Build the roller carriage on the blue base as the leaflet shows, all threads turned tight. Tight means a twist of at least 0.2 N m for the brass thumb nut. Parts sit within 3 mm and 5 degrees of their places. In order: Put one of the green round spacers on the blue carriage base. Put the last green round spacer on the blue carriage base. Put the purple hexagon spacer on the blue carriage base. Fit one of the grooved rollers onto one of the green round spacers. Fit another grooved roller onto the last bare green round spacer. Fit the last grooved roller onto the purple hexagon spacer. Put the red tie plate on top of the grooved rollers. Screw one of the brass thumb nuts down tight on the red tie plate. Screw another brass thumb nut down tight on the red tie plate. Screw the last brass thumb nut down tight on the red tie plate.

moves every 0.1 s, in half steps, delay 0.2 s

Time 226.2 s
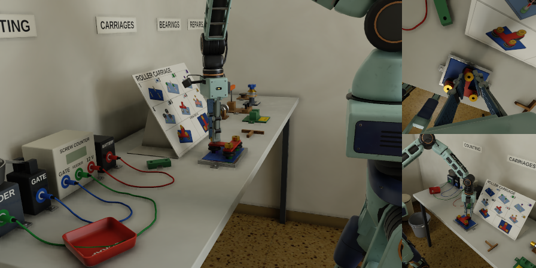C516 R507584534500600500479500598024e522458470

R504508502503608499500e470534473
R504508502503610499500
R504508502503584499500
R504508502501542498500
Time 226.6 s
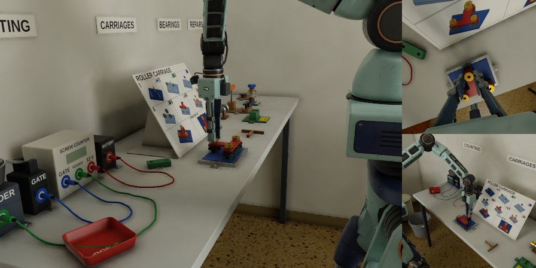C516 R507584534499600500557501582024e517463465

hold
R504508502501502498500
hold
hold
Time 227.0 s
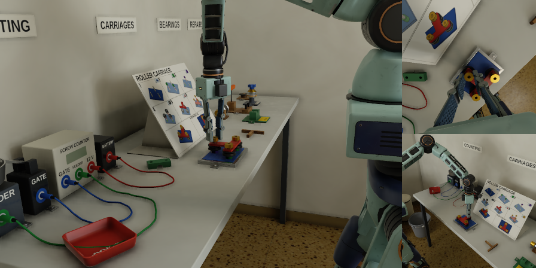C516 R506584534499600500583501555024e514465463

R504508502501496498519
R504508502501490498500
R502506501501486498500
R501500498500478500500
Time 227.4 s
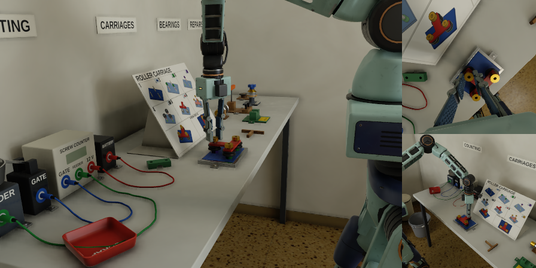C516 R507584534500600500583500556027e514466463

R501500498498444499500
R500500500498410499500
R499498502500394500500
R500498500500392500500
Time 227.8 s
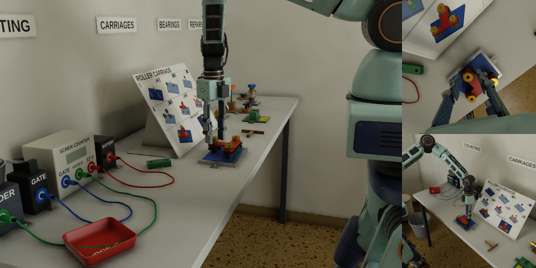C516 R507585534500600500568500574044e516464464

R500500500498392499500e520480519
R500500500498390499500
R500500500498390499500
R500498500498392499500
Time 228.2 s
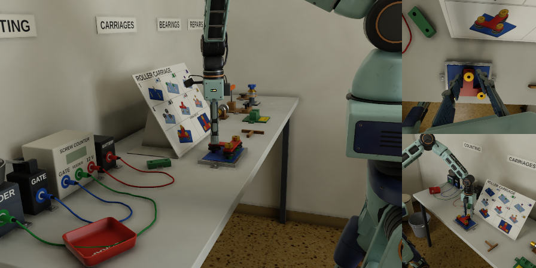C516 R507585535500600500494500600044e520459469

R500500500498392499500
R500500500498392499500
R500500500498390499500
R500498500499390502500
